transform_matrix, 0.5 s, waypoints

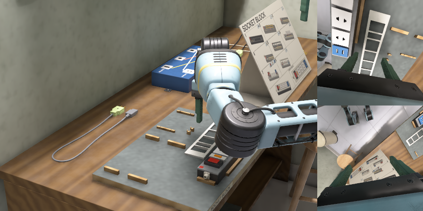R 428 61 324, 0 0 -100, 0 100 0, 110. L 418 449 76, 0 -1 -100, 86 50 0, 68. Base. Camera -617 1253 733, 77 -47 -42, -52 -85 0
right matrix: -1.000 0.000 0.001 0.428 0.000 1.000 0.000 0.061 -0.001 0.000 -1.000 0.324; gripper: 0.110
left matrix: -0.503 0.864 0.000 0.418 0.864 0.503 -0.010 0.449 -0.009 -0.005 -1.000 0.076; gripper: 0.068
base: 0.000 0.000 0.000

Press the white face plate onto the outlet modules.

left matrix: -0.510 0.860 -0.005 0.418 0.860 0.510 -0.004 0.449 -0.001 -0.006 -1.000 0.060
